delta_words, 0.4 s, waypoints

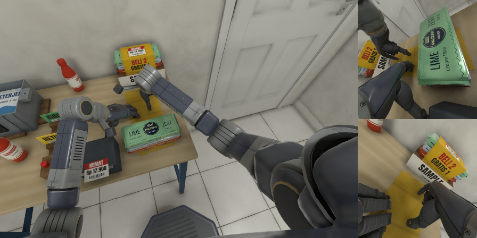R -138 591 499, 2 100 -5, -29 6 96, 51, tips 15 1 125, 15 92 126, 6 43 74, -10 40 66, -21 39 59. L -223 597 364, -14 99 -1, -65 -10 -75, 96, tips 15 29 113, 21 -121 114, 7 -113 118, -13 -123 111, -29 -118 92. Base. Head -18 56. Camera 613, 0 83 56, 100 0 0

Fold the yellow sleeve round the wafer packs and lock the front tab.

R left 12 up 1 away 43 tipaway 0 open 2t500499500i500502500m500500501r500500501l501500500 L left 1 up 1 away 2 tipaway 0t500500500i500500499m497491497r500500500l499499498 B500500500 E500500
